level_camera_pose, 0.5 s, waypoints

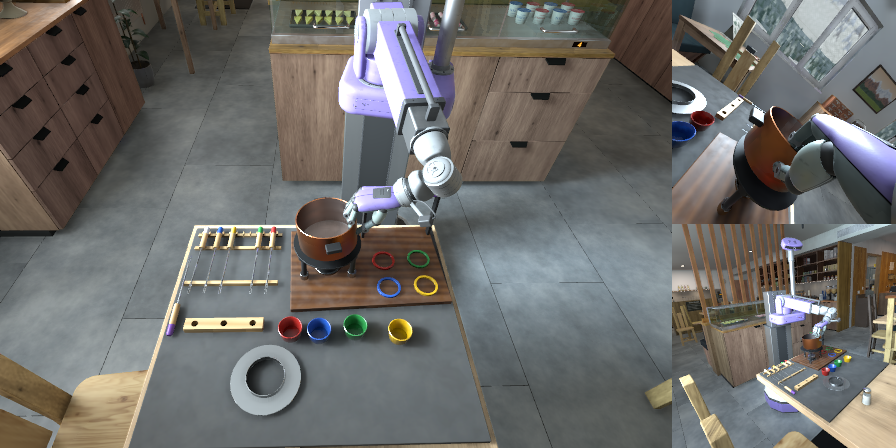R 65 644 601, -29 96 2, -95 -29 9, 0, tips 17 44 121, 21 60 122, 4 57 123, -13 60 119, -27 77 107. Base. Camera 841, 2 72 69, 100 -3 0
R516661400471596502405471509000t500500500i500500500m500500500r500500500l500500500 B500500500

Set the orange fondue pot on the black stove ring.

R516661400466594507407465514000t504530481i499485495m501491495r501498499l501498500
